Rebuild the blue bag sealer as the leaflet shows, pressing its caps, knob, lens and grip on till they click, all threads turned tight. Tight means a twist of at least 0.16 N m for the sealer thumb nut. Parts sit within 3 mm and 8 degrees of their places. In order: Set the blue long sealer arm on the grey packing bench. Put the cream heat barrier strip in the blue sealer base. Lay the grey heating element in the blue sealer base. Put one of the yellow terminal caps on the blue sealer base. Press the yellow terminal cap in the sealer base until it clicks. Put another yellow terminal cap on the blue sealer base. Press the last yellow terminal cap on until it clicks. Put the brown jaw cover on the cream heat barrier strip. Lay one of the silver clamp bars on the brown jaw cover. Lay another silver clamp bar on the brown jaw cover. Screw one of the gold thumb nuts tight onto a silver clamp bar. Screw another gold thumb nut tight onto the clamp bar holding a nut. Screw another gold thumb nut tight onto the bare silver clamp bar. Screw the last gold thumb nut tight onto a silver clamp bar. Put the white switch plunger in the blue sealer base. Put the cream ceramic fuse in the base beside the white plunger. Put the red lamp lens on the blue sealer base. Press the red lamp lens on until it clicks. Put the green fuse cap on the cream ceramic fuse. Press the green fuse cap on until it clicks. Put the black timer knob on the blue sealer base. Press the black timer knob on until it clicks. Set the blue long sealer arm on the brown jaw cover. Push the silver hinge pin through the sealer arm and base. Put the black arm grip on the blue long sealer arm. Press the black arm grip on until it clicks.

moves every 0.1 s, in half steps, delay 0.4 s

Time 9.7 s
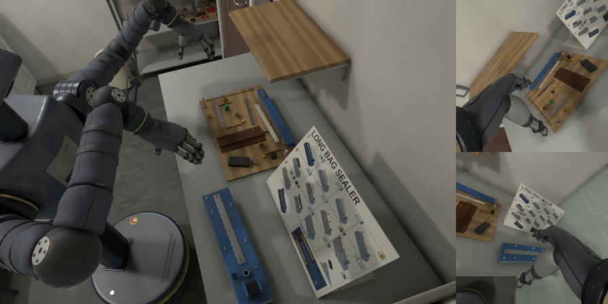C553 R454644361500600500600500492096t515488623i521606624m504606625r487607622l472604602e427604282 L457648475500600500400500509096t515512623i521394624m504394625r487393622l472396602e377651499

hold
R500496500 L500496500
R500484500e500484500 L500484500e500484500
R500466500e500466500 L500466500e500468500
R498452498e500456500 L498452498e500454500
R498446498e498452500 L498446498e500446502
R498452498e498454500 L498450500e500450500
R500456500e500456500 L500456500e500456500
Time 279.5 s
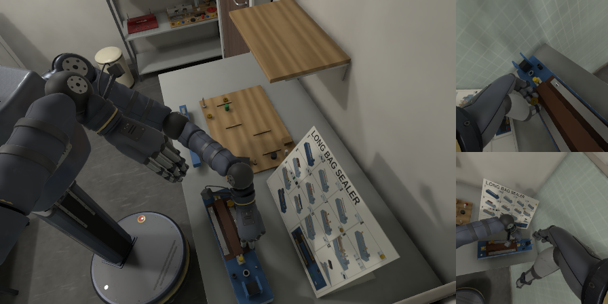C553 R451620337500600500595500470096t515488623i521606624m504606625r487607622l472604602e407580266 L496708323500600500482500598011t520466624i525439625m505443625r490457556l478458551e442667406

Lt497493498i499504499m501503499
Lt500501500i500499500m500499500
Lt499502500i500498500m499498500
Lt499503500i500497500m499497500
Lt499503500i500496500m500496500
Lt497507500i500495500m501490500r500502503l501502502
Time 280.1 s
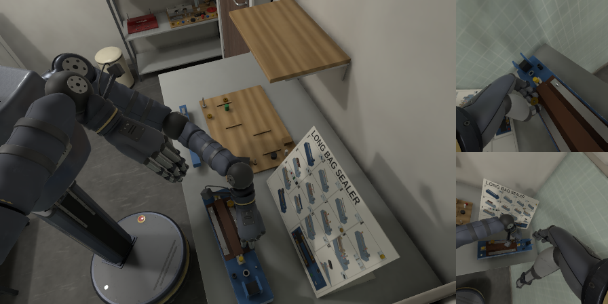C553 R451620337500600500595500470096t515488623i521606624m504606625r487607622l472604602e407580266 L496707323501600500482500598013t521468624i525438626m505442625r490457556l478458551e442667406

Lt496505500m501489500r500501503l501503503
L500500500t496503500i499498500m502494500r500502506l500501504
Lm501499500r500501504l500501503
Lt499500500r500500502
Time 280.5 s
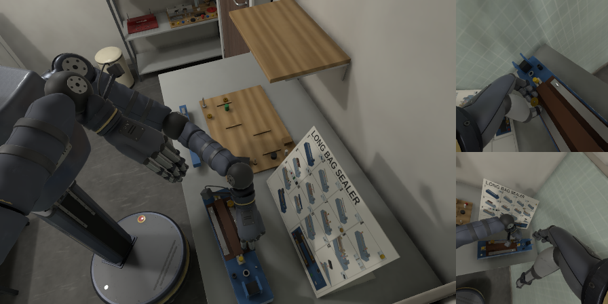C553 R451620337500600500595500470096t515488623i521606624m504606625r487607622l472604602e407580266 L495707323501600500482500598023t519473624i525433626m504436625r490457557l478459552e442667406

L500500500500492500500m500501500r500500502l500500502
L500500500500482500500l501500502
L498500502500472500500r500500502
L498500502500466500500r500500502l501500502
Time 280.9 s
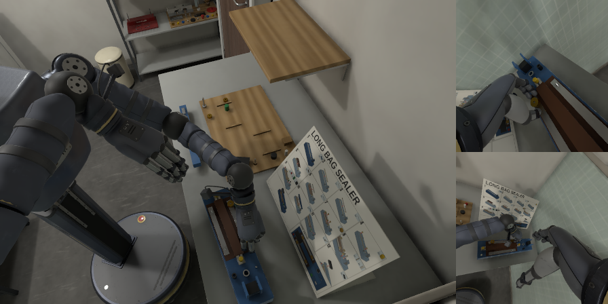C553 R451620337500600500595500470096t515488623i521606624m504606625r487607622l472604602e407580266 L495707323501600500482500598030t516476624i524431626m506431625r490459562l478461556e442667406

L498500500500464500500
L500500498500464500500
L498500498500464500500r500501501l500500501
L498498500500464500500
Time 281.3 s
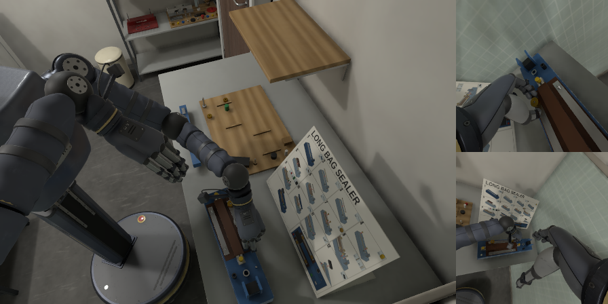C553 R451620337500600500595500470096t515488623i521606624m504606625r487607622l472604602e407580266 L495707323500600500464500593030t516476624i524431626m506431625r490459564l479461558e440669408

L498500500500464500500
L500500500500466500500e491508494
L500500500500470500500
L500500500502476500500
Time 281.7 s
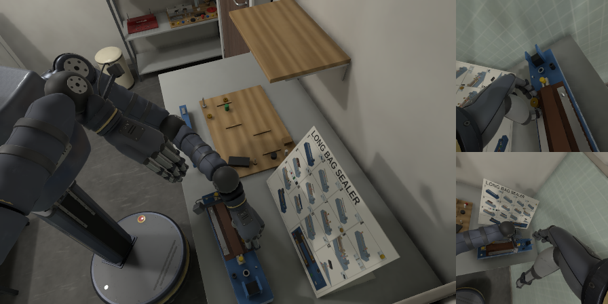C553 R451620337500600500595500470096t515488623i521606624m504606625r487607622l472604602e407580266 L495707323500600500441500581030t516476624i524431626m506431625r490460566l479461559e437672408

L498500500
L498500500500496500500
hold
hold
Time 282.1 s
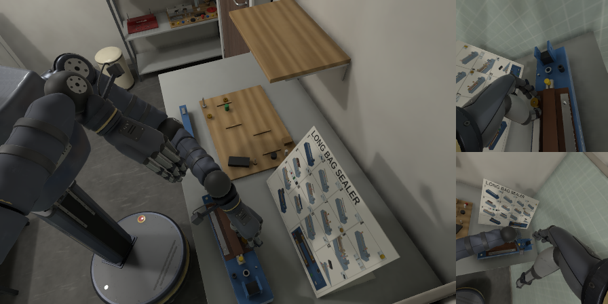C553 R451620337500600500595500470096t515488623i521606624m504606625r487607622l472604602e407580266 L495707323500600500424500565030t516476624i524431626m506431625r490460566l479461560e435674406

hold
Lt499495500i500506500m500505500
L500498500
Lt500495500i500506500m500505500
Lt500496500i500506500m500505500
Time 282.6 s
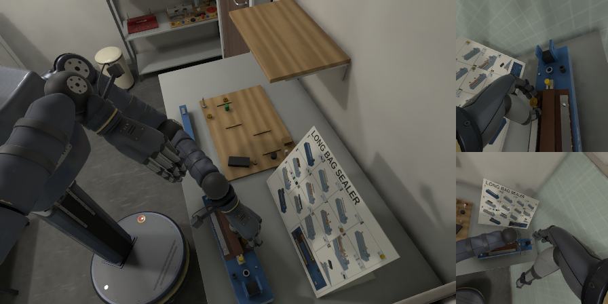C553 R451620337500600500595500470096t515488623i521606624m504606625r487607622l472604602e407580266 L495708323500600500423500564030t516476624i524431626m506431625r490460566l479461560e435674406

Lt500496500i500506500m500505500
L500500500t500499500i500502500m500501500
L500500500500504500500t501488496i499507497m500505497r500500499l500500499
L500500502500516500500t502476491i498512495m500510495r500500497l500500497
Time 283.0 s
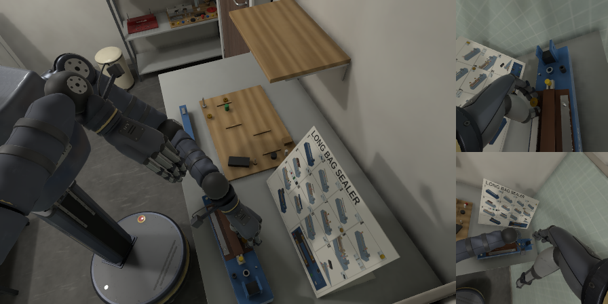C553 R451620337500600500595500470096t515488623i521606624m504606625r487607622l472604602e407580266 L495707323500600500423500564018t515470625i524438626m506437625r490460566l479461560e435674406

L500500502500530500500t503469486i497516493m499514493l501500497
L500500500500536500500t503471488r500500497
L500498500500538500500t502474490i497516494m500512495r500500497l501499497
L502498500500538500500t501480493i498514495m501508497
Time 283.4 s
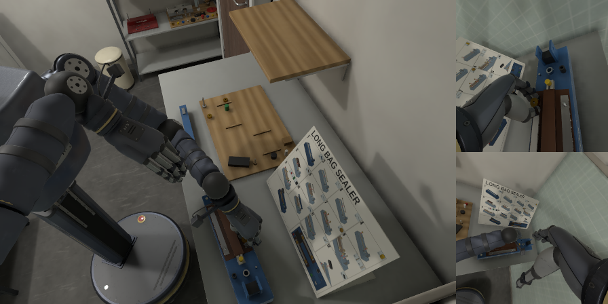C553 R451620337500600500595500470096t515488623i521606624m504606625r487607622l472604602e407580266 L495707323500600500426500568015t515469624i524439626m506439625r490460565l479461558e435674406

L502500500500538500500r500500497l500500498
L498498500498538500500t499476491i497515495r500500497l500500498
L498498500498538500500t498473489i496517494m500509496l500500498
L498498498500538500500t498471488i496518493m500510495r500499498l500499498
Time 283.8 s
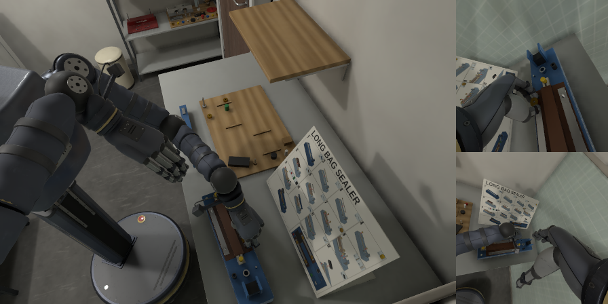C553 R451620337500600500595500470096t515488623i521606624m504606625r487607622l472604602e407580266 L495707323500600500447500585013t518468624i525439626m506441624r490460561l479460555e438671408

L498498498500536500500t496472488i496519493
L497498497500522500500i496520492l500499499
Lt494473488r499499499l500499499
hold
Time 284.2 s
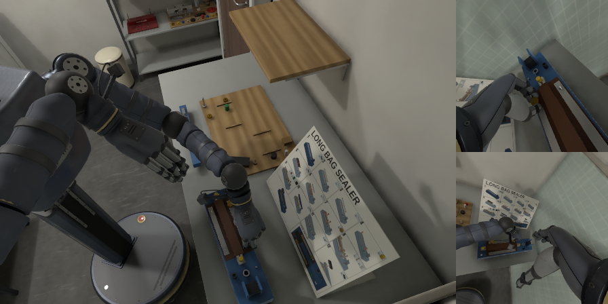C553 R451620337500600500595500470096t515488623i521606624m504606625r487607622l472604602e407580266 L496707323501600500473500596012t521467624i525438626m506442624r490460558l479460552e441667408

L497498497500502500500t493473488r499499499
hold
Lt492473488r500498499
hold
Lt491472488i495519493
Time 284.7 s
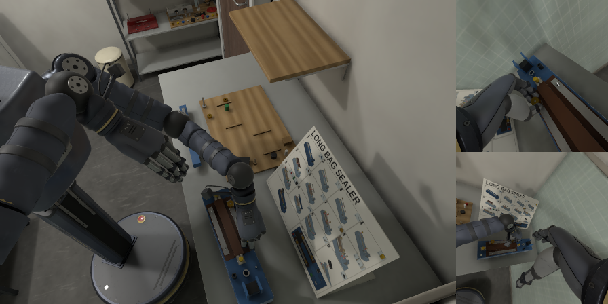C553 R451620337500600500595500470096t515488623i521606624m504606625r487607622l472604602e407580266 L496707323501600500482500598011t521466624i525438626m506442624r490459557l478459551e442666407

Lt493479492i496514495m500506497
Lt497493498i499505499m500502499
L497498497t501501500i501500500m500499500r500501500
Lt500502500i501498500m500498500
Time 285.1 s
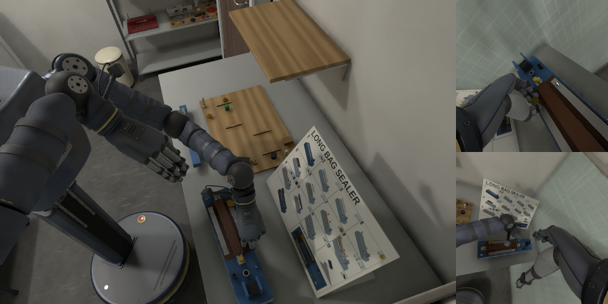C553 R451620337500600500595500470096t515488623i521606624m504606625r487607622l472604602e407580266 L496707323501600500482500598011t521467624i524438626m506442624r490457556l478459551e442666407

Lt500503500i501497500m500496500
Lt499503500i500496500m500495500
Lt497506500i499494500m501491501r500501504l500500503
Lt495505500i499496499l500501503
Lt496503500i499498499r500501507l501502506
Lt497500500r500501505l500501503
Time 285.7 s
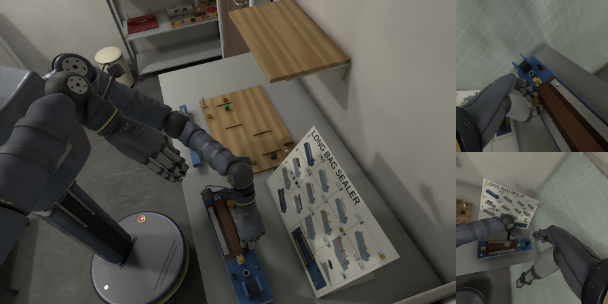C553 R451620337500600500595500470096t515488623i521606624m504606625r487607622l472604602e407580266 L495707323501600500483500599020t521471624i526435626m505438624r490458556l478459551e442666407

L500500502500498500500t498500500r500501505l500500503
L500500502500490500500r500500502l500500502
L500500500500482500500r500500502
L498500500500474500500
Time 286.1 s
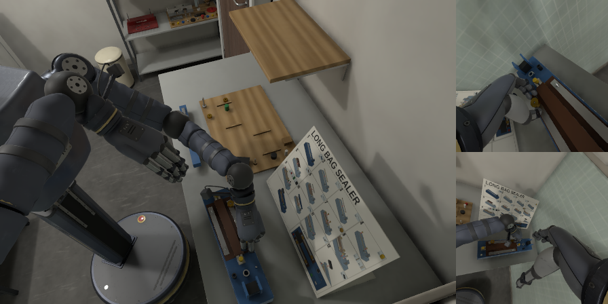C553 R451620337500600500595500470096t515488623i521606624m504606625r487607622l472604602e407580266 L495707323501600500483500599029t516475624i524431625m506431625r490459563l478460556e442666407

L500500500500468500500l501500501
L500500500500464500500
L500498500500464500500
L498500500500464500500
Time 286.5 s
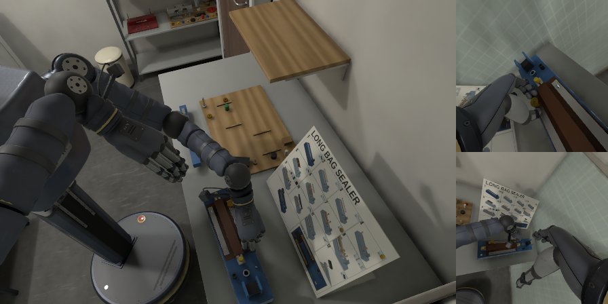C553 R451620337500600500595500470096t515488623i521606624m504606625r487607622l472604602e407580266 L495707323501600500471500596029t515475624i524431625m506431625r490460566l478460558e441668408

L498500500500464500500
L498500500500464500500
L498500500500466500500
L498500498500470500500
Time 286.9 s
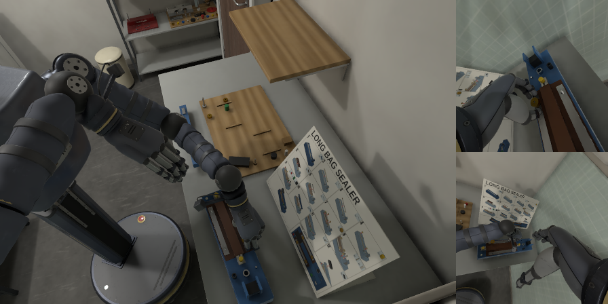C553 R451620337500600500595500470096t515488623i521606624m504606625r487607622l472604602e407580266 L495707323500600500447500585029t515475624i524431625m506431625r490460566l479460559e438671409

L500500500500476500500
L500500500502486500500
hold
hold
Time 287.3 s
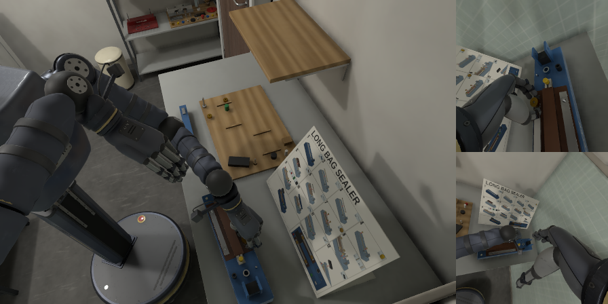C553 R451620337500600500595500470096t515488623i521606624m504606625r487607622l472604602e407580266 L495707323500600500427500569029t515475624i524431625m506431625r490460566l479460559e435674407

hold
Lt500495500i499505500m500505500
L498500500
Lt500495500i500505500m500505500
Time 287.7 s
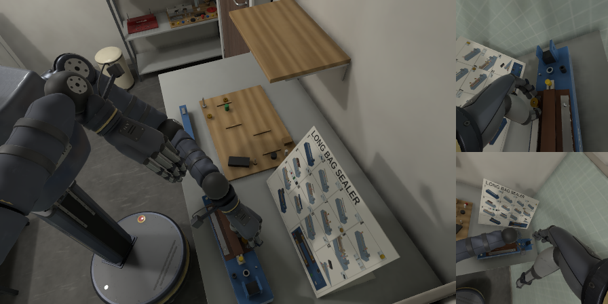C553 R451620337500600500595500470096t515488623i521606624m504606625r487607622l472604602e407580266 L495707323500600500423500564029t515475624i524431625m506431625r490460566l479460559e435674406

Lt500496500i500505500m500505500
Lt500496500i500505500m500505500
Lt500501500i500505500m500501500
L500500502500502500500t500493498i500503499m500504498
L500500502498508500500t502480494i498508497m499509496r500500497l500500498
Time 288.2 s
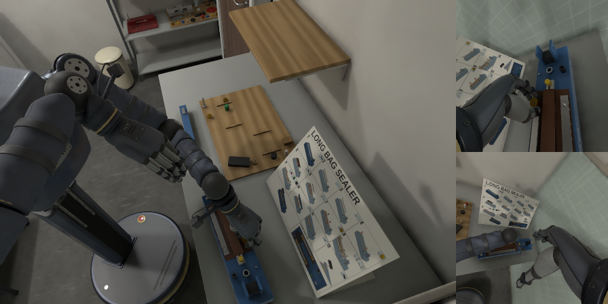C553 R451620337500600500595500470096t515488623i521606624m504606625r487607622l472604602e407580266 L495707323500600501423500564018t515470625i524437625m506437626r490460566l479460559e435674406

L500500502498516500500t502476491i498510496m499512495
L502500502500520500500r500500497l500500497
L502500502500520500500i498512496m500512495r500500497
L502500500500520500500t499478492r500500497l501499498e514488511
L502500500500520500500t499476491i498514495m500513495r500500497l501499498
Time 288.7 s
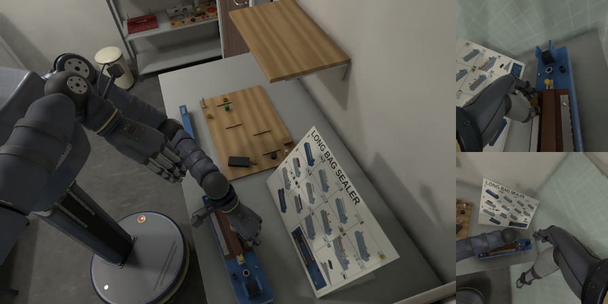C553 R451620337500600500595500470096t515488623i521606624m504606625r487607622l472604602e407580266 L495707323500600500426500567014t516468624i524439625m506439625r490460565l479460558e435674407

L502498502500520500500t498472489i498515494m500513494r500500497l500499498
L502500502500522500500t498469486i498517493m499514493l500500498
L502500500500522500500m499514493r500499497l500500498
L502500500500520500500l500499498
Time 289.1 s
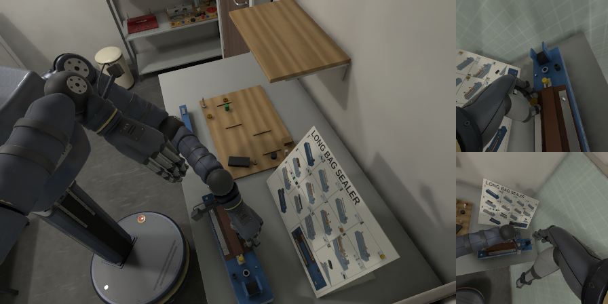C553 R451620337500600500595500470096t515488623i521606624m504606625r487607622l472604602e407580266 L495707323500600500437500578014t519468624i523439625m506440625r490460561l479460555e438672409

L502498500500520500500i496515494
L502498500500520500500
Lt497470487r499499499
L502498498500504500500
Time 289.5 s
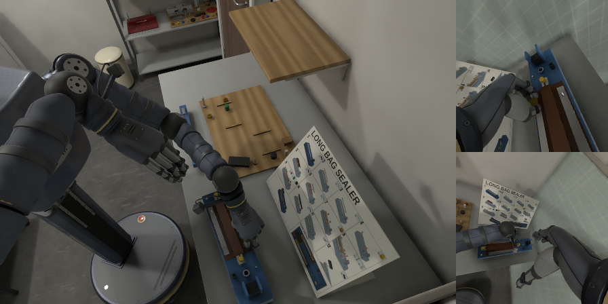C553 R451620337500600500595500470096t515488623i521606624m504606625r487607622l472604602e407580266 L495707323500600500448500585012t519467624i525440625m505441625r490460558l479459553e439670409

hold
hold
Lt496471487r500499499
hold
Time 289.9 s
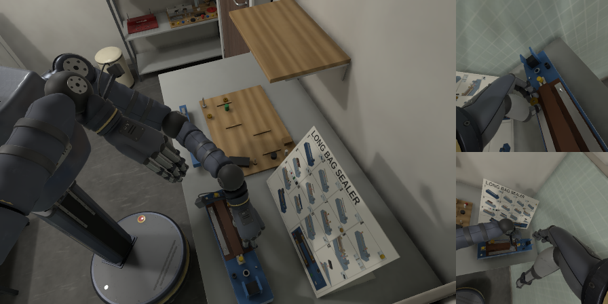C553 R451620337500600500595500470096t515488623i521606624m504606625r487607622l472604602e407580266 L495707323500600500459500591011t518467624i525440625m505441625r490458556l478458551e440669409

hold
Lt498484495i497508497m500506497
Lt501500500i500501500m500501500r500501500
Lt501501500i500499500m500499500
L500500500t500502500i500498500m500497500
Lt500502500i500497500m500496500
Lt499506500i500493500m500492500r500501502l500501501
Lt498506500i499494500m501493500r500501504l500500503
L500500500t498503500r500501507l500501503
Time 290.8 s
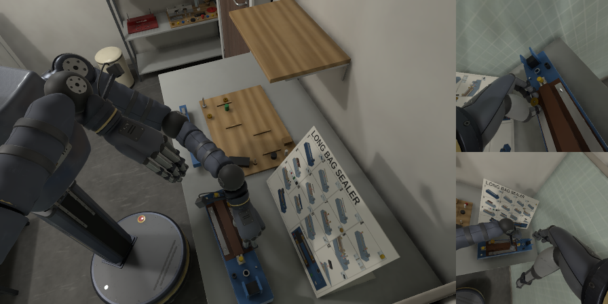C553 R451620337500600500595500470096t515488623i521606624m504606625r487607622l472604602e407580266 L496707323500600500459500591015t518469624i526438625m505441625r490458556l478458551e440668409

Lt498501500i499499500l501503504
Lr500501503l501502504
L498500500500496500500t499500500r500500502l501501503
L498500500500488500500r500500502
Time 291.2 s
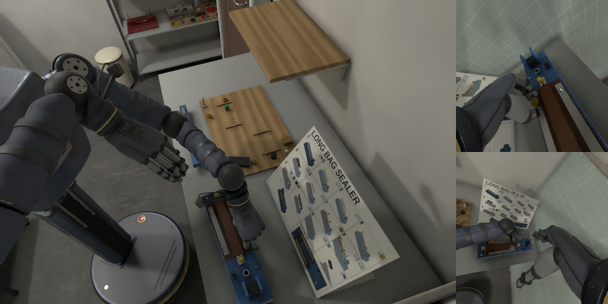C553 R451620337500600500595500470096t515488623i521606624m504606625r487607622l472604602e407580266 L495707323500600500459500591028t517475624i525431625m505432625r490460559l478459553e440669409

L498500500500482500500l500500502
L500500500500476500500r500500502
L498500500500472500500
L498500500500472500500
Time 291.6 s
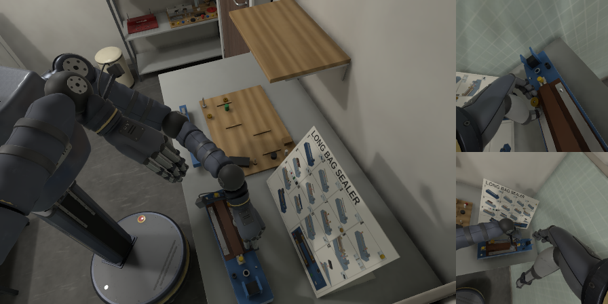C553 R451620337500600500595500470096t515488623i521606624m504606625r487607622l472604602e407580266 L495707323500600500457500590029t515476624i524431625m506431625r490460564l479461558e440669409

L498498500500472500500
L498500500500472500500
L498500500500474500500
L500500498500478500500
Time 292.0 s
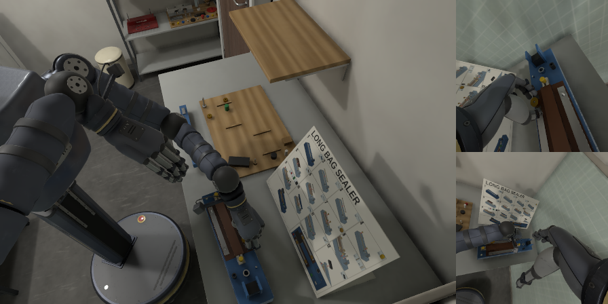C553 R451620337500600500595500470096t515488623i521606624m504606625r487607622l472604602e407580266 L495707323500600500442500581029t515476624i524431625m506431625r490460566l479461559e438671409

L500498500500484498500
hold
L500500500
hold
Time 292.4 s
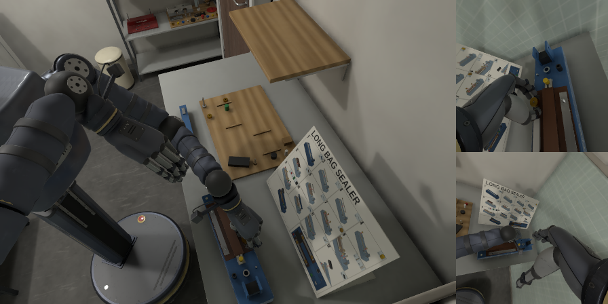C553 R451620337500600500595500470096t515488623i521606624m504606625r487607622l472604602e407580266 L495707323500600500427500568029t515476624i524431625m506431625r490460566l479461559e436673407

hold
hold
Lt500495500i499505500m501504500
L498500500500500502500
